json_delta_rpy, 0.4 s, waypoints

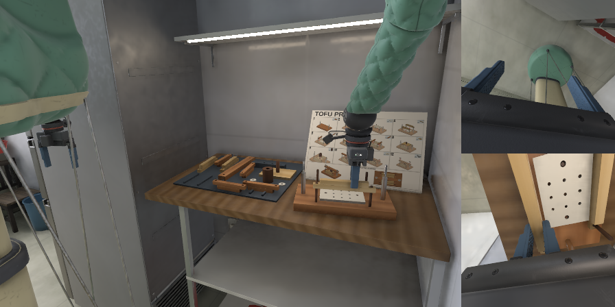R 475 -759 904, 0 1 -100, 100 -4 0, 17. L 366 228 965, 0 0 -100, 0 -100 0, 110. Base. Camera -425 -631 1265, 92 27 -28, 26 -96 -5

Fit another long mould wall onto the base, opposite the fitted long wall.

{"right": {"position": {"x": 0.0, "y": 0.0, "z": -44.0}, "rotation": {"roll": -0.5, "pitch": -0.4, "yaw": -0.3}, "grip": 0.00}, "left": {"position": {"x": 0.9, "y": 0.0, "z": -0.2}}}
